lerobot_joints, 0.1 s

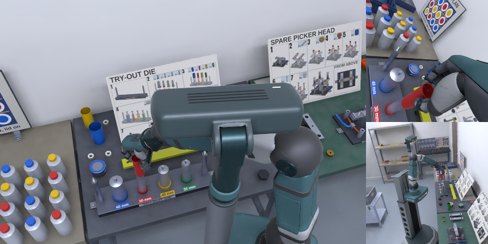R joints -70 3 120 20 0, 209 464 213, 0 0 -100, 33 94 0, 25, tips 15 27 124, 21 67 125, 4 67 125. Torso joints 625. Base. Camera -363 160 1166, 61 16 -77, 24 -97 -1
{"j1.pos": -70.4, "j2.pos": 3.4, "j3.pos": 119.9, "j4.pos": 19.9, "j5.pos": -0.1, "grip.pos": 26, "thumb_x.pos": 15.3, "thumb_y.pos": 27.4, "thumb_z.pos": 123.9, "index_x.pos": 21.3, "index_y.pos": 67.0, "index_z.pos": 125.4, "middle_x.pos": 3.6, "middle_y.pos": 67.2, "middle_z.pos": 124.7, "t1.pos": 624.9, "forward.pos": 0.0, "left.pos": 0.0, "turn_left.pos": 0.0}

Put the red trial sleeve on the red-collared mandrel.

{"j1.pos": -70.4, "j2.pos": 3.4, "j3.pos": 120.7, "j4.pos": 18.2, "j5.pos": 1.2, "grip.pos": 10, "thumb_x.pos": 16.3, "thumb_y.pos": 36.6, "thumb_z.pos": 121.9, "index_x.pos": 20.4, "index_y.pos": 61.0, "index_z.pos": 123.4, "middle_x.pos": 3.8, "middle_y.pos": 64.3, "middle_z.pos": 123.9, "t1.pos": 624.9, "forward.pos": 0.0, "left.pos": 0.0, "turn_left.pos": 0.0}
